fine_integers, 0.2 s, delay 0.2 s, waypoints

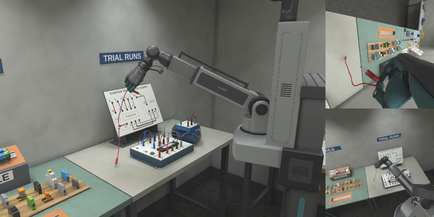R 672 198 406, 62 -21 -75, -5 95 -31, 0, tips 18 42 103, 20 55 103, 7 33 75, -8 29 68, -18 31 60. Base. Camera -52 1344 667, 41 -87 -26, -91 -42 -1
67156,19780,40560,-2025,24518,-3690,0,1808,4181,10307,1974,5460,10296,711,3304,7488,-830,2916,6780,-1753,3056,6034,0,0,0

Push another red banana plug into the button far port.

64799,15370,34560,4264,23112,-6117,0,1808,4682,10004,2078,4955,9891,710,3303,7114,-830,2915,6378,-1662,3062,5846,16,-97,-2
